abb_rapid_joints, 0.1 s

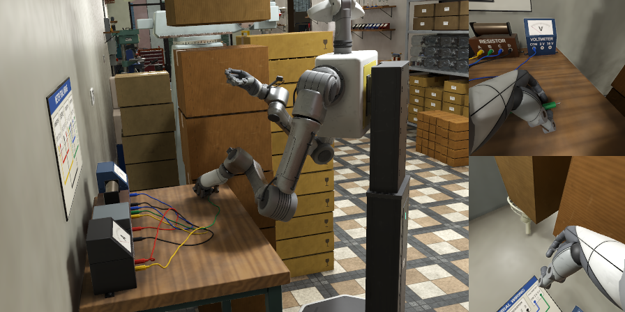R joints 19 12 -41 134 -38 -35 123, 500 21 460, 39 90 22, 78 -44 45, 12, tips 16 31 122, 18 71 124, 7 47 80, -11 43 71. L joints 10 26 -46 112 -18 -75 113, 570 144 4, 39 -40 -83, -71 -70 0, 11, tips 16 -31 122, 18 -70 124, 7 -47 80, -11 -43 72. Torso joints 796. Base. Camera -372 1701 656, 44 -86 -27, -89 -44 -6
T_ROB_R: MoveAbsJ [19.3,12.1,-40.7,133.8,-38.2,-34.9,122.6], vmax, fine, tool0;
T_ROB_R: g_MoveTo 11.5;
T_ROB_R: Set_thumb [16.4,31.0,122.4];
T_ROB_R: Set_index [18.1,70.8,123.6];
T_ROB_R: Set_middle [6.7,46.8,80.0];
T_ROB_R: Set_ring [-10.6,43.4,71.5];
T_ROB_L: MoveAbsJ [10.1,26.4,-46.4,112.5,-17.7,-75.4,112.7], vmax, fine, tool0;
T_ROB_L: g_MoveTo 11.4;
T_ROB_L: Set_thumb [16.5,-31.0,122.0];
T_ROB_L: Set_index [17.8,-70.1,123.7];
T_ROB_L: Set_middle [6.6,-47.2,80.1];
T_ROB_L: Set_ring [-10.6,-43.4,71.6];
Set_torso [796.1];
Set_base [0.0,0.0,0.0];

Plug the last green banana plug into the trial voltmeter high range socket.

T_ROB_R: MoveAbsJ [19.3,12.1,-40.7,133.8,-38.2,-35.0,122.6], vmax, fine, tool0;
T_ROB_R: g_MoveTo 11.8;
T_ROB_R: Set_thumb [16.7,30.6,122.3];
T_ROB_R: Set_index [18.1,70.5,123.5];
T_ROB_R: Set_middle [6.7,47.1,79.5];
T_ROB_R: Set_ring [-10.6,43.5,72.0];
T_ROB_L: MoveAbsJ [10.0,26.3,-46.4,112.2,-17.6,-75.2,112.8], vmax, fine, tool0;
T_ROB_L: g_MoveTo 5.2;
T_ROB_L: Set_thumb [17.5,-36.0,122.0];
T_ROB_L: Set_index [18.8,-65.1,123.7];
T_ROB_L: Set_middle [6.6,-47.2,80.0];
T_ROB_L: Set_ring [-10.6,-43.4,71.5];
Set_base [0.1,0.1,0.0];
